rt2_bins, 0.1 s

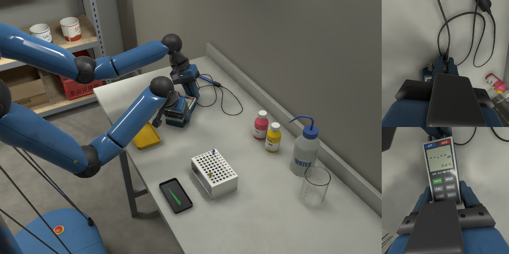R 619 -52 24, 36 34 -87, 68 -73 0, 70. L 726 27 22, 24 -27 -93, 63 -69 36, 13. Camera 188 -1046 912, 33 68 -66, 89 -46 -3

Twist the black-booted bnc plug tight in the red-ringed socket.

0 128 128 128 128 128 128 93 128 128 128 118 117 128 255
